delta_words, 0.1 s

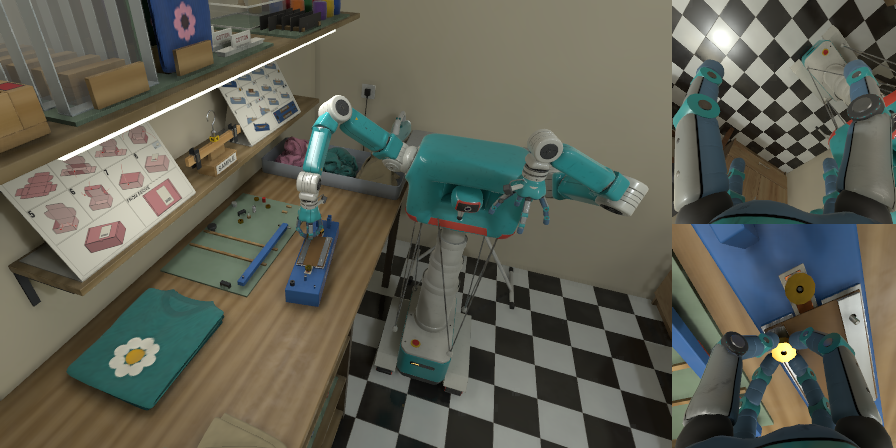R -64 862 1134, 0 100 -1, 18 -1 -98, 18, tips 0 -16 123, 16 0 123, 0 15 122, -15 0 123. L 542 609 917, 0 100 -1, -95 0 31, 126, tips 0 73 123, 73 0 123, 0 -73 123, -73 0 123. Base. Camera 1773, 2 58 81, 100 -4 0

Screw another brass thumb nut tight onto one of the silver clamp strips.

R right 1 ccw 4 open 4t500497500i503500500m500503500r497500500 L right 0 tipaway 0 B500500500
